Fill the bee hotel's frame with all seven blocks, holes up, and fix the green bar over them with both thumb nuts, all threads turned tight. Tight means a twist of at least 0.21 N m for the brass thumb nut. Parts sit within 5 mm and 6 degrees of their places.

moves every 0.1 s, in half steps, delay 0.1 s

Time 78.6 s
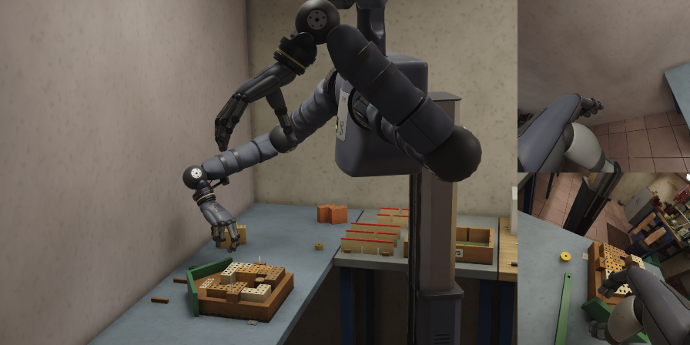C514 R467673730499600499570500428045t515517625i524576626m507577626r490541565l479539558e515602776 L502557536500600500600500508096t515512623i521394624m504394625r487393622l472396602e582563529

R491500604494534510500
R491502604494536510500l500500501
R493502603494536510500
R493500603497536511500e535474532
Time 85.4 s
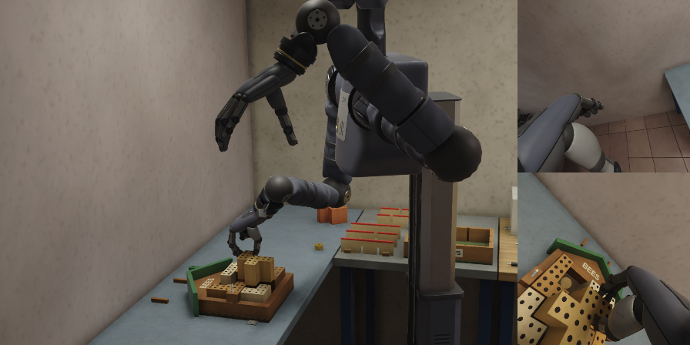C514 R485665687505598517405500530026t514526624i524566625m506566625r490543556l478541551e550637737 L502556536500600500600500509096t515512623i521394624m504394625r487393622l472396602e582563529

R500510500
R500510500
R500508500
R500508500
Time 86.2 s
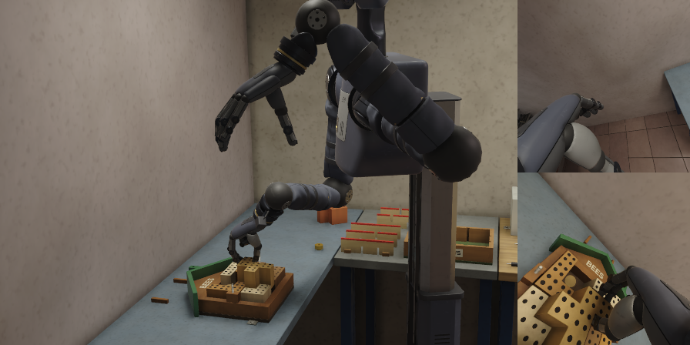C514 R485670687505598518405500530026t514526624i524566625m506566625r490543556l478541551e551637737 L502557536500600500600500509096t515512623i521394624m504394625r487393622l472396602e582563529

R499508503
R499508503
R500510500
R500510500
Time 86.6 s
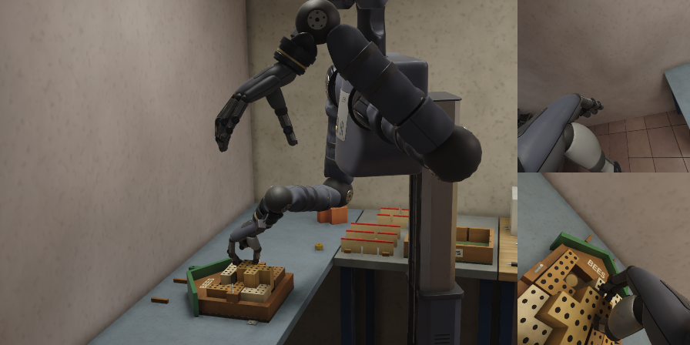C514 R485672687505598518405500530026t514526624i524566625m506566625r490543556l478541551e551637738 L502557536500600500600500509096t515512623i521394624m504394625r487393622l472396602e582563529

R502510499
R502510499
R502510499
R500508500
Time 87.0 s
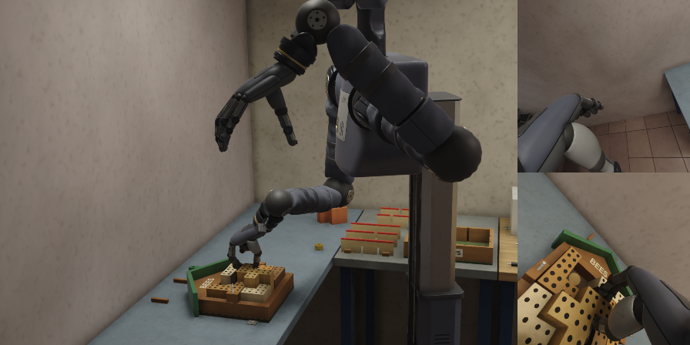C514 R485674687505598518405500530026t514526624i524566625m506566625r490543556l478541551e552637738 L502557536500600500600500509096t515512623i521394624m504394625r487393622l472396602e582563529

R503508501
R503510501
R502510499
R500510500
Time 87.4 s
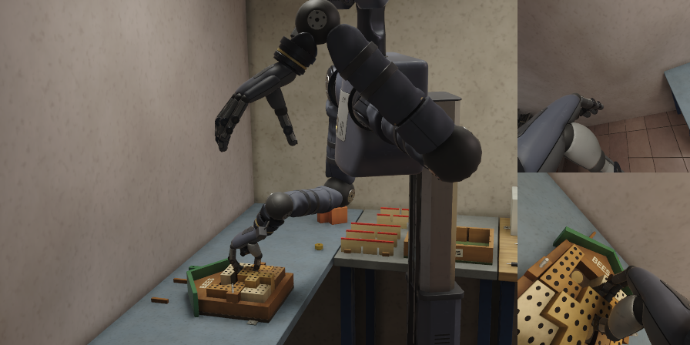C514 R485677687505598518405500530026t514526624i524566625m506566625r490543556l478541551e553637738 L502557536500600500600500509096t515512623i521394624m504394625r487393622l472396602e582563529

R500510500
R500510500
R502508499
R502508499
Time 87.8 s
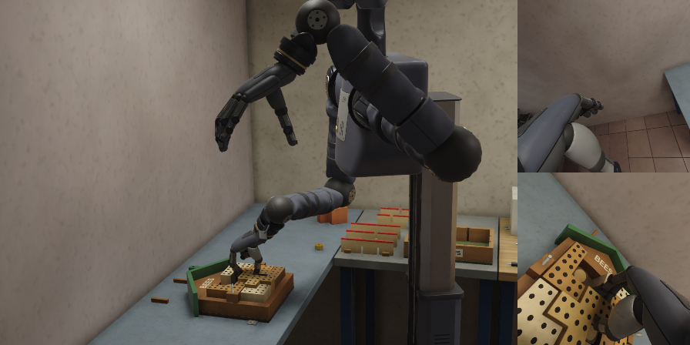C514 R485679687505598518405500530026t514526624i524566625m506566625r490543556l478541551e553637738 L502557536500600500600500509096t515512623i521394624m504394625r487393622l472396602e582563529

hold
R501502502
hold
hold
R500504500t502514496i499493498m500494498
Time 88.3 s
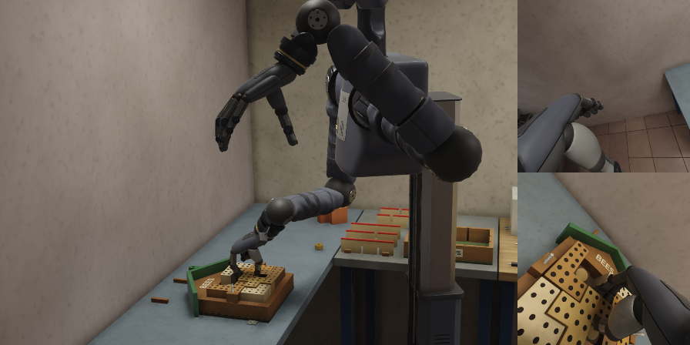C514 R486680687505598517405500530026t514526624i524566625m506566625r490543556l478541551e554637738 L502557536500600500600500509096t515512623i521394624m504394625r487393622l472396602e582563529

Rt500501500i500499500m500499500
R501504502t500499500i500501500m500501500
R502498504t500497500i500503500m500502500
R505476509500502500500t500496500i500503500m500503500
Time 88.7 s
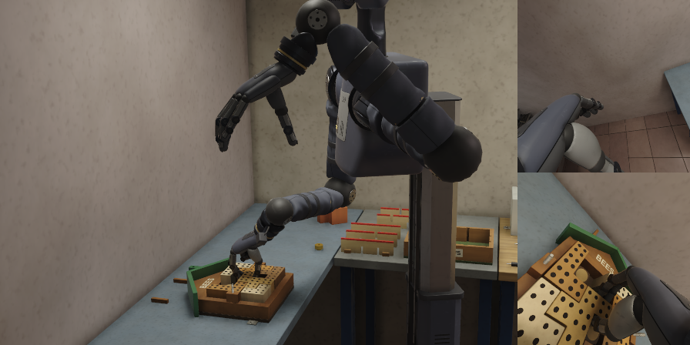C514 R485680687505598517405500530029t514525624i524568626m506568625r490543556l478541551e553637738 L502557536500600500600500509096t515512623i521394624m504394625r487393622l472396602e582563529

R508452519498506501500t501493500i500507500m500507500r500499502l500499501e498498514
R518442547498510501500t501493500i500508500m500508500r500498504l500499503
R528448576498514501500t501495500r500499503l501498507
R536468594496516502500t500498500r500499506
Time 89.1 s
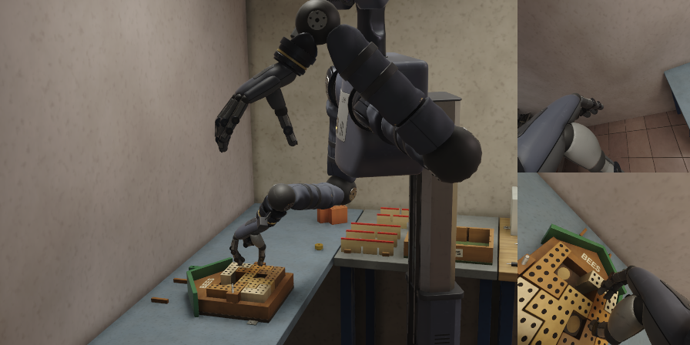C514 R488670694506599516406500535043t515517624i524575626m506575625r490541558l478540553e554637741 L502557536500600500600500509096t515512623i521394624m504394625r487393622l472396602e582563529

R539486604496516502500r500499505l500500503
R540496606498516501500r500500504l500500502e554458587
R539500604498516501500t500501500i500499500r500500502l500500502e552450586
R538502602498516501500r500500502e554442582
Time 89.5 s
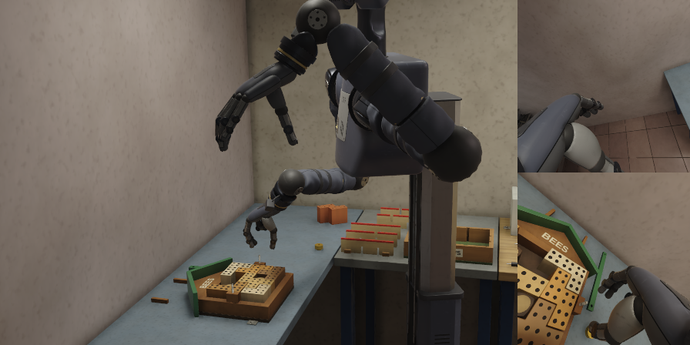C514 R497667716506599513411500546046t515516624i524577626m506577625r490541564l478540558e566630758 L502556536500600500600500508096t515512623i521394624m504394625r487393622l472396602e582563529

R540500603498516501500e555432579
R540500603498516501500e552422577
R539500604498516501500r500500501e547414572
R540500606498518501500e542406568
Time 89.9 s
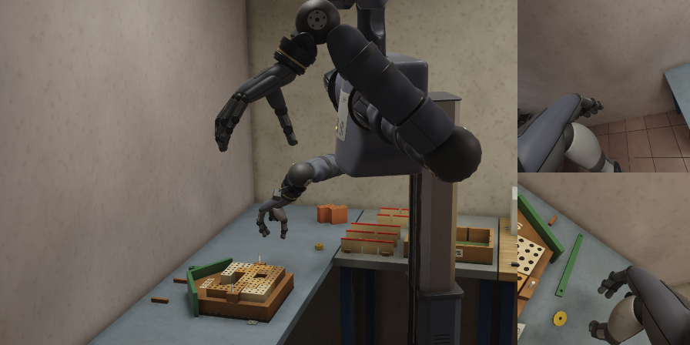C514 R505667738507599510417500556045t515517624i524576626m506577625r490541565l478539559e578615776 L502556536500600500600500508096t515512623i521394624m504394625r487393622l472396602e582563529

R541500605498518501500
R539500604499516503500
R538500602499516503500
R540500603499516503500
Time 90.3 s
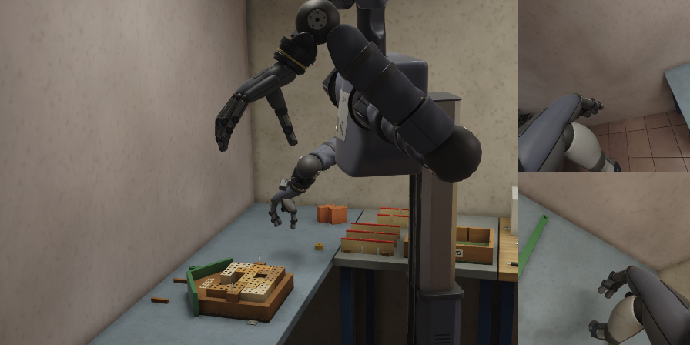C514 R513667761506600507425500566045t515517624i524576626m506577625r490541566l478539559e587594789 L502557536500600500600500508096t515512623i521394624m504394625r487393622l472396602e582563529

R539500601498516501500e584456474
R540500603498516501500e622510418
R544500606499516503500e614530399
R544498606502516504500e578526416
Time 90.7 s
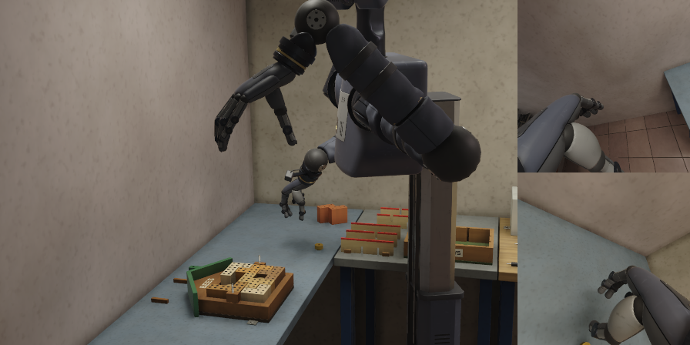C514 R522667783506600504433501575045t515517624i524576626m506577625r490541566l478539559e604584784 L502557537500600500600500508096t515512623i521394624m504394625r487393622l472396602e582563529

R541498605502516504500e548522436
R537500605499518503500e530524450
R537502605499518503500e517528459
R539502604499516503500e507534465
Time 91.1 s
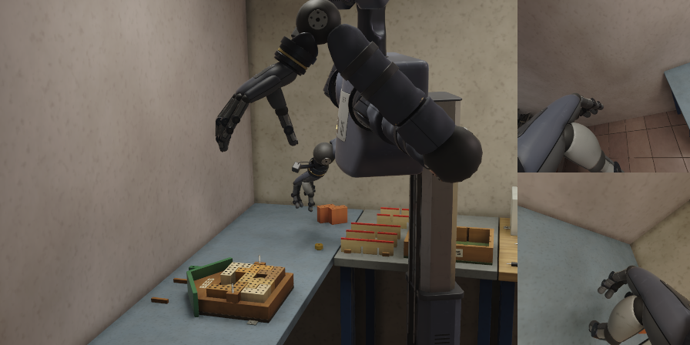C514 R530667806504600502443500582045t515517624i524576626m506577625r490541566l478539559e616589770 L502556536500600500600500509096t515512623i521394624m504394625r487393622l472396602e582563529

R540500603499516503500e497540472
R541500600499516503500e487544480
R539500601501516502500e477546487
R539502604501516502500e467550493
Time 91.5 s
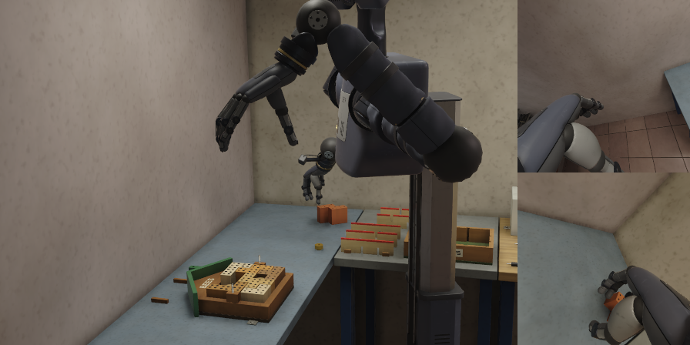C514 R539667828502600501454500589045t515517624i524576626m506577625r490541566l478539559e616597764 L502557536500600500600500509096t515512623i521394624m504394625r487393622l472396602e582563529

R538508602499516503500e458550502
R538522593499516503500e456534516
R531534581501514502500
R521540552
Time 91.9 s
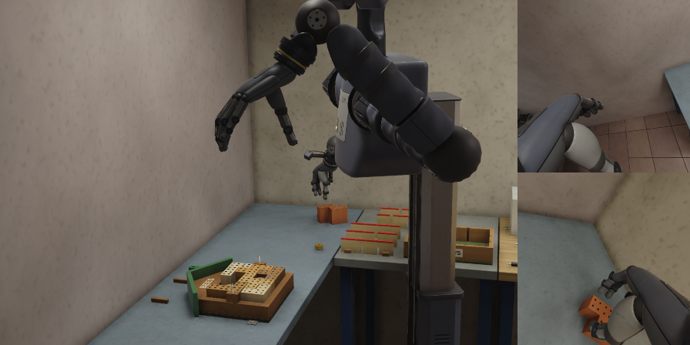C514 R547670849500600499464501593045t515517624i524576626m506577625r490541566l478539559e608606765 L502556536500600500600500508096t515512623i521394624m504394625r487393622l472396602e582563529

R508536523502504499500
R501522506
hold
hold
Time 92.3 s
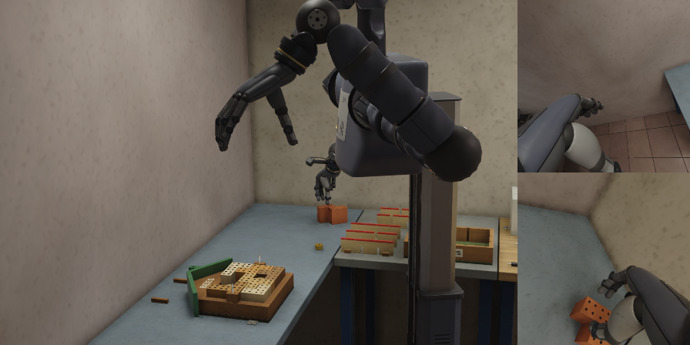C514 R549677854500600500467500594045t515517624i524576626m506577625r490541566l478539559e603608768 L502556536500600500600500509096t515512623i521394624m504394625r487393622l472396602e582563529

hold
R500516500t500504500i500495500m500496500
R498532501t500505500i500494500m500495500
R498532501t500505500i500494500m500495500
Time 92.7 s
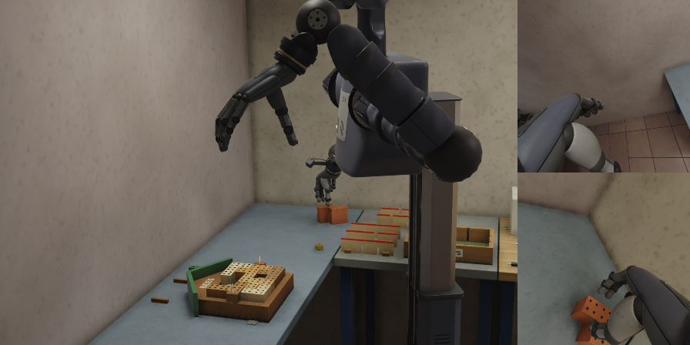C514 R549679854500600500467500595041t515519624i524574626m506575625r490541566l478539559e602608768 L502556536500600500600500509096t515512623i521394624m504394625r487393622l472396602e582563529

R500522500t500504500i500494500m500495500
R500512500t500504500i500494500m500495500
R500506500t500504500i500493500m500495500
Rt500504500i500498500m500495500
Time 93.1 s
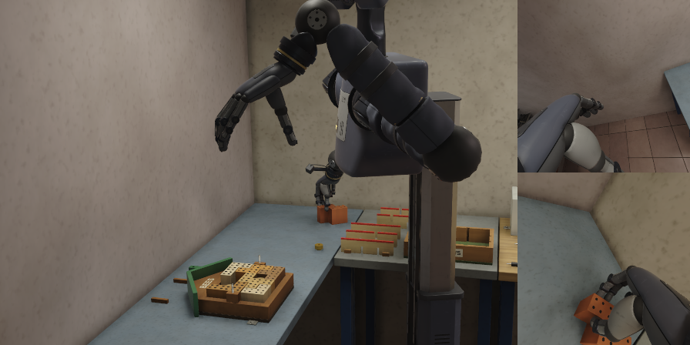C514 R548683854500600500467500594030t515523625i524567626m506569625r490541566l478539559e600610768 L502556536500600500600500509096t515512623i521394624m504394625r487393622l472396602e582563529

Rt500499500m500495500
Rt501505499i499495499m500498499
Rt501515496i498490497m500495497r500500498l500500498
Rt502525493i498487496m500492496r500500497
R502496499t503527492i498487496m499490496l501500497
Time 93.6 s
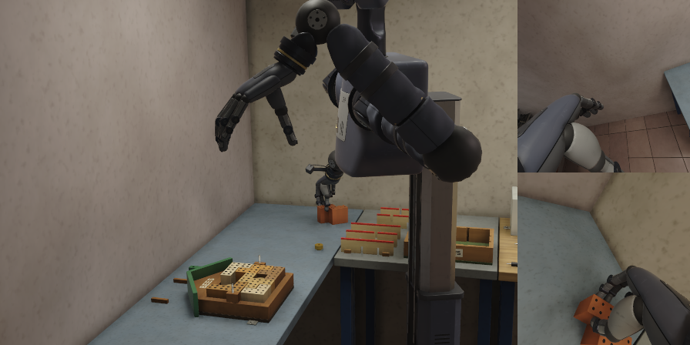C514 R548683854500600500467500594027t515524624i524565626m506566625r490541565l478539558e600610768 L502556536500600500600500509096t515512623i521394624m504394625r487393622l472396602e582563529

R502472499i498486496r500500497
R502444499500498500500r500500497l501501498
R496416493500494500500m500490496l501501498
R490400481500490500500r500500497l500500498e536470495
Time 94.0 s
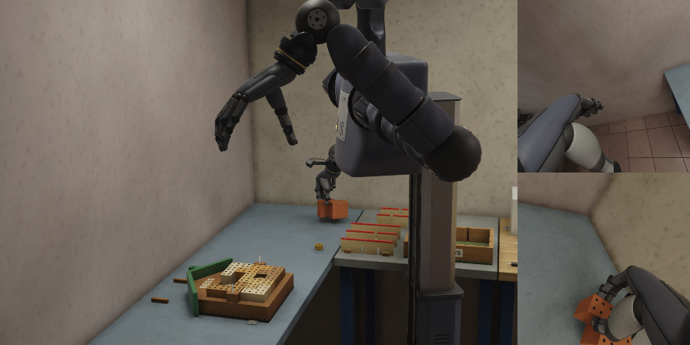C514 R549675854500600500466500594026t514525624i524565626m506566625r490541561l479540556e602608768 L502556536500600500600500509096t515512623i521394624m504394625r487393622l472396602e582563529

R477406456500486500500l500500498e532488479
R467426432499484498500e522512464
R460454415499486498500r500501497l500501498e512528453
R454478404500486500500e509526452
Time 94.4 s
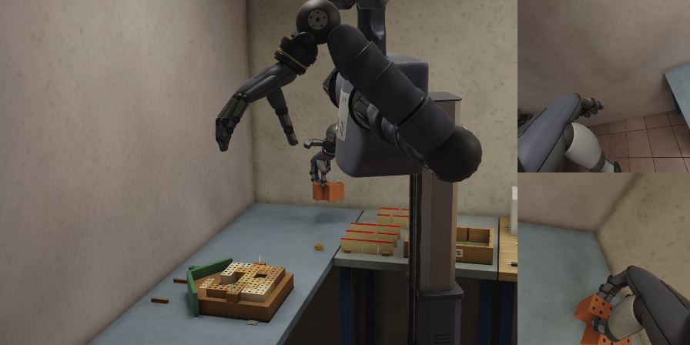C514 R543657843501600501457500590026t514525624i524565626m506566625r490540559l479540553e609605764 L502556536500600500600500509096t515512623i521394624m504394625r487393622l472396602e582563529

R453494401500486500500
R453498401499484498500r499501499l500501499
R453500401499484498500
R452500399500486500500
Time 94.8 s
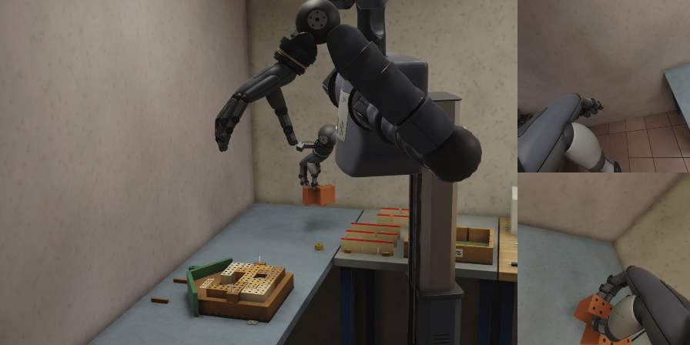C514 R533656821501600501447500585026t514525624i524565626m506566625r490542557l478541552e611610754 L502556536500600500600500509096t515512623i521394624m504394625r487393622l472396602e582563529

R450500400498486501500e500516470
R450500400497486499500e501508484
R452500399499484498500e496510484
R453500401500484500500e492516481
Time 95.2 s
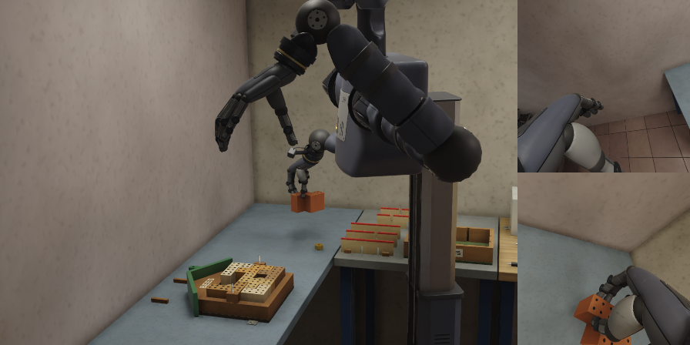C514 R523656799502600501439500579026t514525624i524565626m506566625r490542556l478542551e611613748 L502556536500600500600500509096t515512623i521394624m504394625r487393622l472396602e582563529

R453500401500486500500e494506501
R453500401500486500500e487510505
R453498401499486498500e478516505
R452498399499486498500e470526500
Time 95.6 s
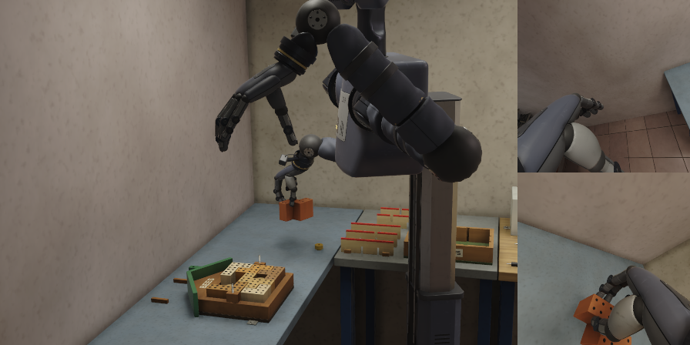C514 R513656778501600502430499572026t514525624i524565626m506566625r490542556l478542551e609616746 L502557536500600500600500509096t515512623i521394624m504394625r487393622l472396602e582563529

R452500399500484500500e463532490
R453500401500484500500e458534493
R453498401499486498500e451532510
R453500401499486498500e442534501
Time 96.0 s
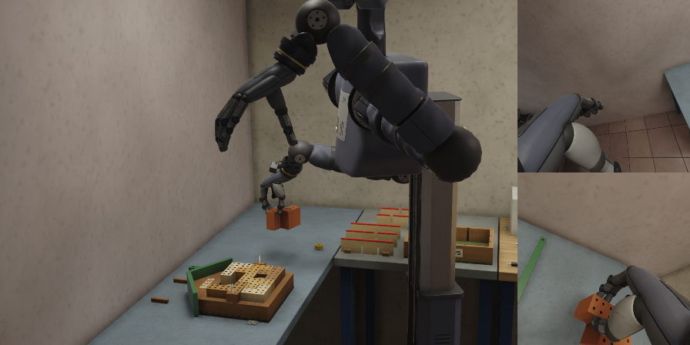C514 R502656756502600503423499564026t514525624i524565626m506566625r490542556l478542551e601623744 L502557536500600500600500509096t515512623i521394624m504394625r487393622l472396602e582563529

R453500401500484500500e440540480
R452500399500484500500e433538479
R453498398499486498500e425534490
R453498398499486498500e421530487
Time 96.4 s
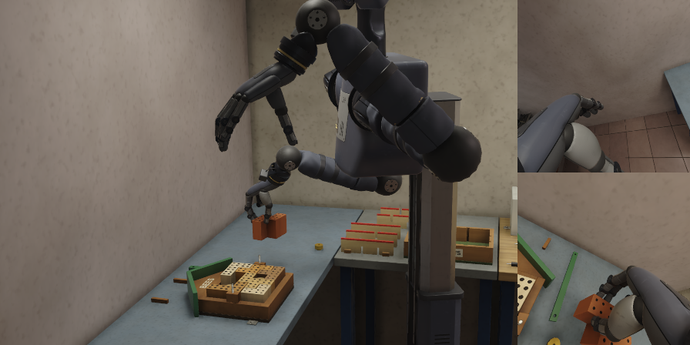C514 R492656734502600504416499555026t514525624i524565626m506566625r490542556l478542551e588630742 L502556536500600500600500509096t515512623i521394624m504394625r487393622l472396602e582563529

R452500399500484500500e414526491
R453500401500484500500e415522484
R453500401500486500500e409518482
R452498399497486499500e403512483
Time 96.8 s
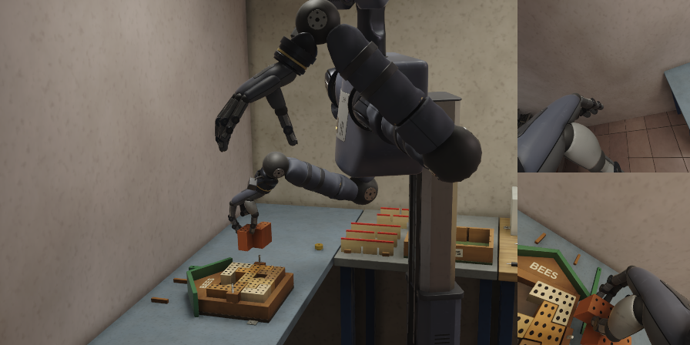C514 R482656712502600505411499545026t514525624i524565626m506566625r490542556l478542551e570636739 L502556536500600500600500509096t515512623i521394624m504394625r487393622l472396602e582563529

R453500401499486498500e406506475
R453504402500486500500e424504454
R455514406500486500500e443504444
R462524414500486500500e457500448
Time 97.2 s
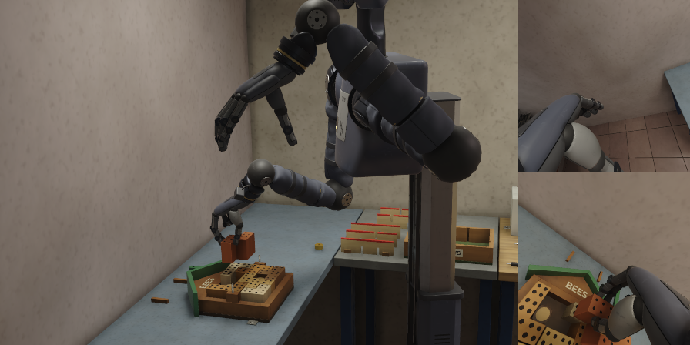C514 R472657691502600505407500536026t514525624i524565626m506566625r490542556l478542551e551638733 L502557536500600500600500509096t515512623i521394624m504394625r487393622l472396602e582563529

R477532442500490500500e475498470
R488532472e487498498
R497520495e493500508
R501506502
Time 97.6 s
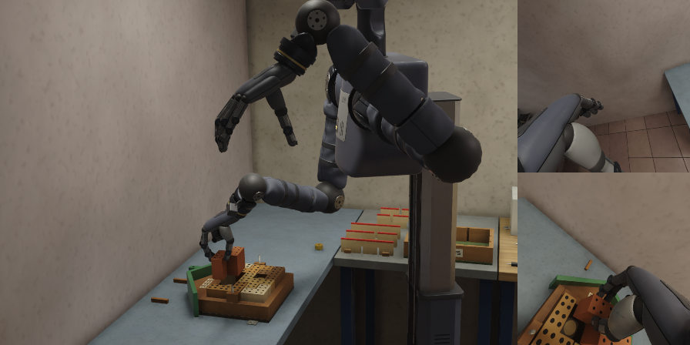C514 R467663680501600506405500530026t514525624i524565626m506566625r490542556l478542551e544638726 L502557536500600500600500509096t515512623i521394624m504394625r487393622l472396602e582563529

hold
hold
R500500500
R496504502498504501500
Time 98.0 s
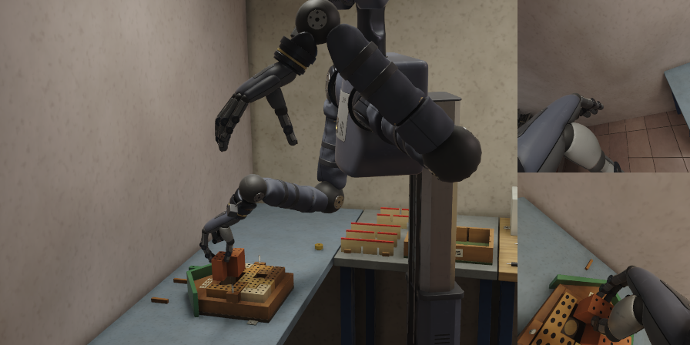C514 R467664680501600505405500531026t514525624i524565626m506566625r490542556l478542551e544638727 L502557536500600500600500509096t515512623i521394624m504394625r487393622l472396602e582563529

R495506503495508503500e496498509
R496508502
R499510503e490496515
R501510502e490498512
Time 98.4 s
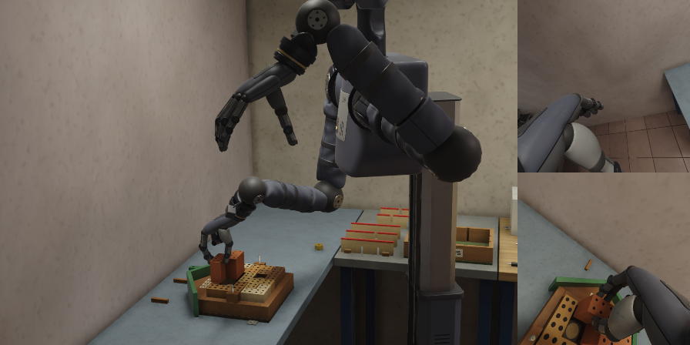C514 R466665680500600503406499534026t514525624i524565626m506566625r490542556l478542551e543638728 L502556536500600500600500508096t515512623i521394624m504394625r487393622l472396602e582563529

R500510500e497498506
R500510500e501500502
R500510500e501500502
R502510499e498500505
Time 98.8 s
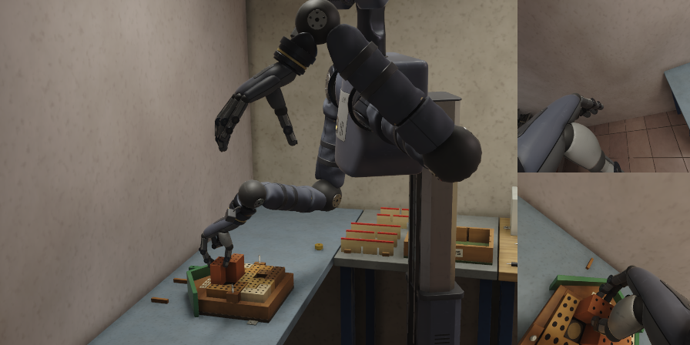C514 R466668680500600503406499534026t514525624i524565626m506566625r490542556l478542551e542637730 L502557536500600500600500509096t515512623i521394624m504394625r487393622l472396602e582563529

R502510499e494498510
R503510501e490496512
R503510501e490496512
R500510500e493498508
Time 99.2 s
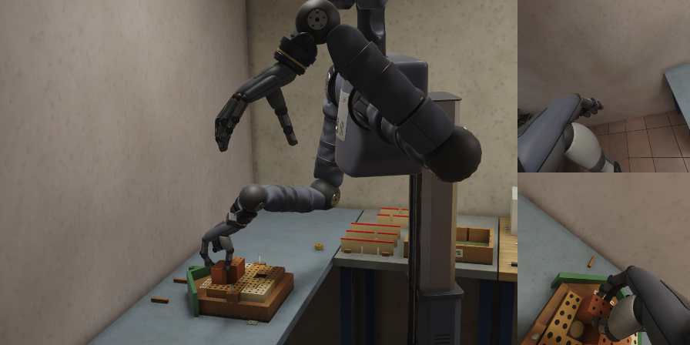C514 R467670680500600503406499534026t514525624i524565626m506566625r490542556l478542551e542637731 L502556536500600500600500509096t515512623i521394624m504394625r487393622l472396602e582563529

R500510500e497500504
R502508499e501500502
R502510499
R500510500
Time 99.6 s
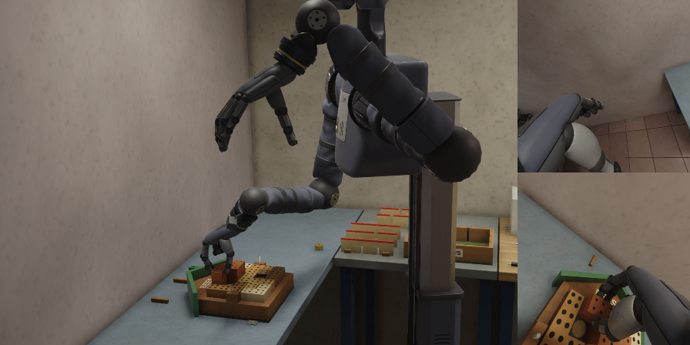C514 R467672680500600503406499534026t514525624i524565626m506566625r490542556l478542551e541637733 L502556536500600500600500509096t515512623i521394624m504394625r487393622l472396602e582563529

R500510500
R500508500
R501510502
R501510502
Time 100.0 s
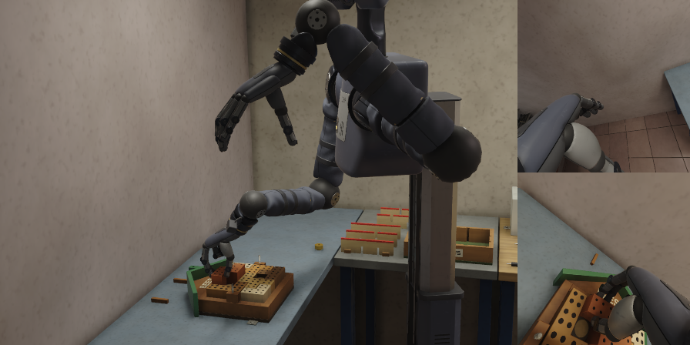C514 R466675680500600503406499534026t514525624i524565626m506566625r490542556l478542551e541637733 L502557536500600500600500508096t515512623i521394624m504394625r487393622l472396602e582563529

R498510501
R498510501
R500510500
R500510500
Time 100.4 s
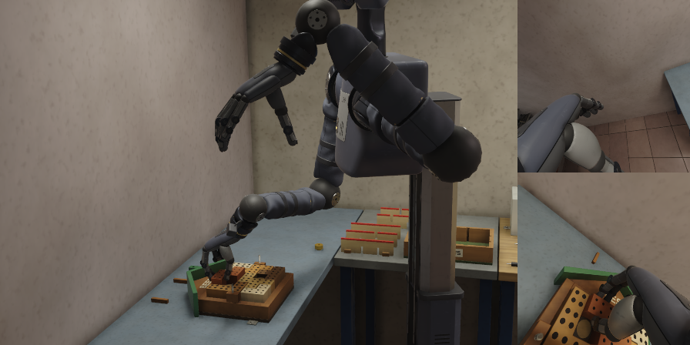C514 R466677680500600503406499534026t514525624i524565626m506566625r490542556l478542551e542637733 L502557536500600500600500509096t515512623i521394624m504394625r487393622l472396602e582563529

R500510500
R500510500
R500510500
hold
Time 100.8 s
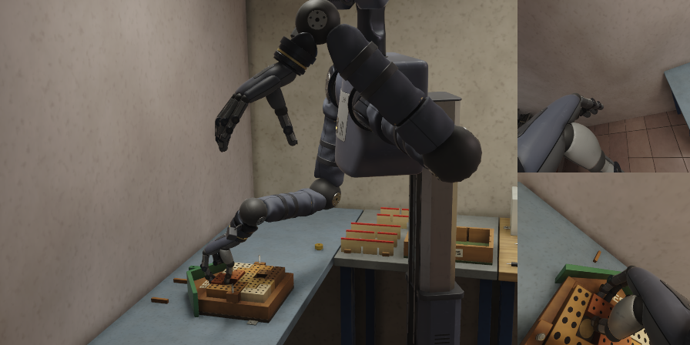C514 R466680680500600503406499534026t514525624i524565626m506566625r490542556l478542551e542637733 L502557536500600500600500509096t515512623i521394624m504394625r487393622l472396602e582563529

hold
hold
R501504502t503515496i499491497m499494498
Rt500503500i500498500m500499500
Rt500499500i500501500m500501500
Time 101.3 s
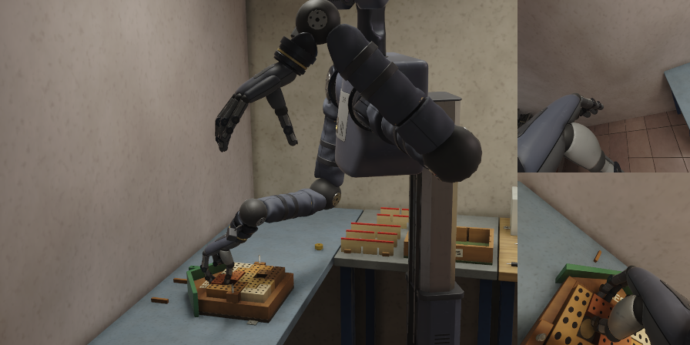C514 R466680680500600503406499534026t514525624i524565626m506566625r490542556l478542551e542637733 L502557536500600500600500509096t515512623i521394624m504394625r487393622l472396602e582563529

R501498502t500497500i500502500m500502500
R502478504500490500500t500496500i499503500m500503500
R500460513500478500500t500494500i499508500m500506500r500499501l500499501
R499464546500460500500t500497500i500508499r500500503l500498504e494480587
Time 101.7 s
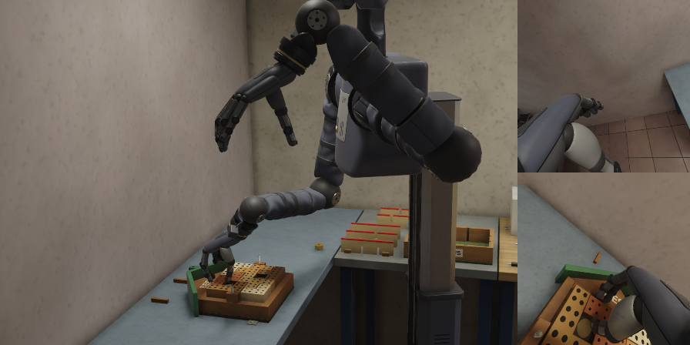C514 R466677681500600503404499529032t514521624i524568626m506569625r490542556l478542551e542637734 L502557536500600500600500509096t515512623i521394624m504394625r487393622l472396602e582563529

R499480575497446499500i500505499r500499504l500499503e498462630
R500492590497440499500t501501500r500499507l501498504e504444645
R501498592497440499500l501498503e504428640
R500500590497440499500r500500504l501499503e498412634
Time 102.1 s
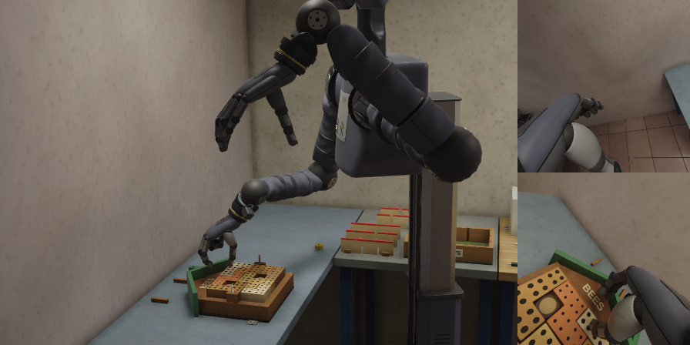C514 R466673696500600502400500490040t515519624i523574625m506574625r490540562l478539556e542629757 L502556536500600500600500508096t515512623i521394624m504394625r487393622l472396602e582563529

R499498589499438498500r500500502
R499498589500438500500r500500502l500500502
R499500589497440499500i500499500
R499500584497446499500
